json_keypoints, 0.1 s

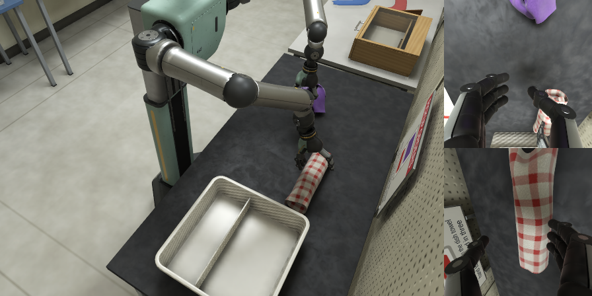R 670 -52 120, 42 -1 -91, -91 1 -42, 102, tips 0 -61 145, 23 59 147, 0 59 147, -23 59 147. L 492 218 172, 4 -12 -99, 100 -1 4, 32, tips 0 26 145, 23 -24 146, 0 -24 147, -23 -24 146. Base. Camera 757 -920 1147, -33 56 -76, 86 52 0
{"right": {"points": [619.3, -50.8, 228.8, 725.1, -52.9, 145.6, 614.4, -51.4, 94.2], "thumb": [0.0, -60.7, 145.1], "index": [23.0, 58.9, 146.7], "middle": [0.0, 58.9, 146.7], "ring": [-23.0, 59.3, 146.9]}, "left": {"points": [487.4, 232.9, 291.1, 517.7, 217.6, 173.0, 465.6, 218.3, 171.1], "thumb": [0.0, 25.7, 145.0], "index": [23.0, -23.5, 146.4], "middle": [0.0, -24.1, 146.5], "ring": [-23.0, -24.1, 146.5]}, "base": [0.0, 0.0, 0.000]}

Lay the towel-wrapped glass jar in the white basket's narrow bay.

{"right": {"points": [624.0, -50.8, 223.8, 726.2, -52.6, 136.0, 613.1, -50.9, 89.6], "thumb": [0.0, -60.2, 145.1], "index": [23.0, 58.3, 146.8], "middle": [0.0, 58.5, 146.8], "ring": [-23.0, 58.4, 147.0]}, "left": {"points": [487.4, 232.6, 291.1, 517.6, 217.6, 173.1, 465.6, 218.2, 171.2], "thumb": [0.0, 25.5, 145.1], "index": [23.0, -23.6, 146.3], "middle": [0.0, -24.3, 146.5], "ring": [-23.0, -24.2, 146.4]}, "base": [0.1, 0.1, 0.000]}
